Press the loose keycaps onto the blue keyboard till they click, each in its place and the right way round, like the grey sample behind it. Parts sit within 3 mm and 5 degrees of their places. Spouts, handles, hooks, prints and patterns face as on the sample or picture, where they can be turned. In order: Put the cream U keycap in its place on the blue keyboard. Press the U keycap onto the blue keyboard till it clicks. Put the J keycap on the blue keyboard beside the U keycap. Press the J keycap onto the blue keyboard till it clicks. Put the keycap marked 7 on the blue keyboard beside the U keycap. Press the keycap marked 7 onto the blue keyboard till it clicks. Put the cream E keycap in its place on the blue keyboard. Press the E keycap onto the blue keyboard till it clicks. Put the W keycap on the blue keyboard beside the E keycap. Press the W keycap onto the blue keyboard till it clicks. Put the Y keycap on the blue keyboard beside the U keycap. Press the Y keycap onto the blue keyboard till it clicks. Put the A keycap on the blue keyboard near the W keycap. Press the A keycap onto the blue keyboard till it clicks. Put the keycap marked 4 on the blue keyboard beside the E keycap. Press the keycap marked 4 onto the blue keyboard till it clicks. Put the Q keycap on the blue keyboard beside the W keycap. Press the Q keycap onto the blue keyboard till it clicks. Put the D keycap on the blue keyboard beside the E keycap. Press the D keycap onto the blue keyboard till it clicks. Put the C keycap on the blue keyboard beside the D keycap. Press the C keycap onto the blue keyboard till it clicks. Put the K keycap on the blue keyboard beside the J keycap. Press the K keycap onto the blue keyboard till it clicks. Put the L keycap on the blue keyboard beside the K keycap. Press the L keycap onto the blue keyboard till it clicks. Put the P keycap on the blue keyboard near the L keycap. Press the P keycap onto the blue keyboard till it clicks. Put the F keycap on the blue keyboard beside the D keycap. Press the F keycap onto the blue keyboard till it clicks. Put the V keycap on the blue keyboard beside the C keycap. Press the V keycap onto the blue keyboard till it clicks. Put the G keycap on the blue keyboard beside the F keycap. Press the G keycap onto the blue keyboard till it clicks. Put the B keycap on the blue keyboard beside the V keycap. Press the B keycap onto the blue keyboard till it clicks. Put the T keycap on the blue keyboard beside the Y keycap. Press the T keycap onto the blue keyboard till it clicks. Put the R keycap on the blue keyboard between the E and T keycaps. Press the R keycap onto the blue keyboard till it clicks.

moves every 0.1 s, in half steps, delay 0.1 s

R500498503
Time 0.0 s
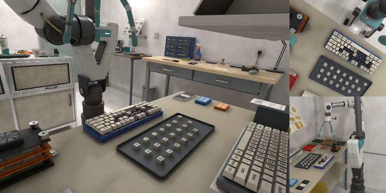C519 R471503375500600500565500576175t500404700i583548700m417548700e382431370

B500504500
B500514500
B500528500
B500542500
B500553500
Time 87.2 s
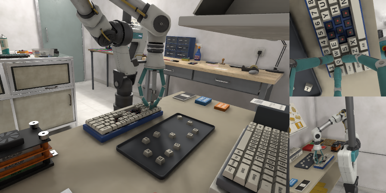C519 R511562408500600500495500600021t500482699i515508699m486508700e433449397

Ri501501500
R500496503
R500492503
R500488503
hold
hold
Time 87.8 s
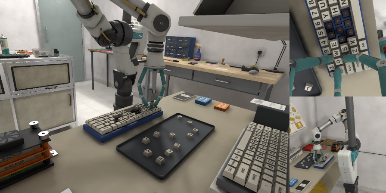C519 R511561408500600500495500600024t500482699i516509699m484509700e432448397

hold
hold
R500498506t500505500i496498500m505497500
hold
Rt500505500i496497500m505497500
R498500504t500505500i496497500m505497500
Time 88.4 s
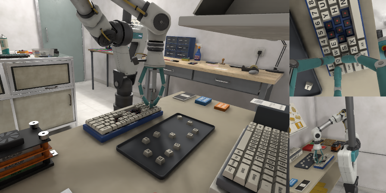C519 R511561409500600500495500600014t500487699i512507699m489506700e432448398

Rt500505500i496497500m505497500
R498502504t500505500i496498500m505497500
R500504503t500505500i496498500m505497500
R500508503t500505500i496498500m505497500
R500514503t500504500i496498500
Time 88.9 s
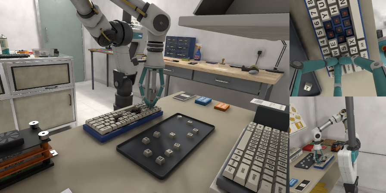C519 R511562409500600500495500600000t500494700i507504700m495503700e432448397

R500520503t500502499i498499499m503498499
R500530503t500503499i497499499m504497499
R499536501
R499536501
hold
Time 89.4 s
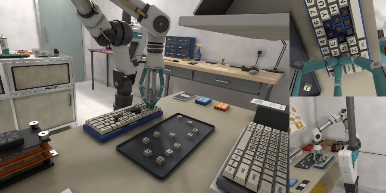C519 R511563409501600499495501600000t500494699i507503699m496503699e434448397

hold
hold
R499512501
R499492501m503498500
R500484497t500499500i500501500m499500500
R503482489t500492500i506504500m493504500
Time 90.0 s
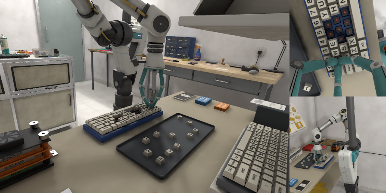C519 R511562409500600500495500600000t500494700i507504700m496503700e433448398

R510478472500498500500t500488500i509505500m489506500e483512494
R518478449499494499500t500489500i509505500m490506500
R528484421499492499500i505503500
R535488398497490497500
R541494385497488497500
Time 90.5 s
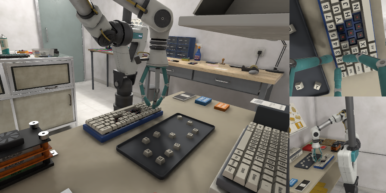C519 R514559398501600500492500600025t500481700i516509699m484509700e433451396

R543498375496488496500
R545506371494488497500
R546512372494488497500
R544520379494488497500
R539526392494488497500e546544477
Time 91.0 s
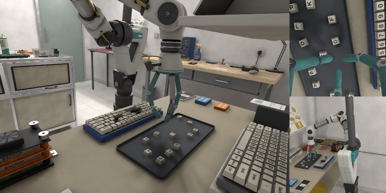C519 R524560369503600498483502598025t500481700i516509699m484510700e441455392

R530528414496490498500
R522526437496492498500
R513520464497494497500
R506512483
R502504496499498499500
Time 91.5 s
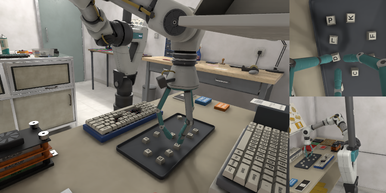C519 R529566355504600497477504597025t500481700i516509699m484510700e447461389

hold
hold
hold
R500506503499500499500
R499516501
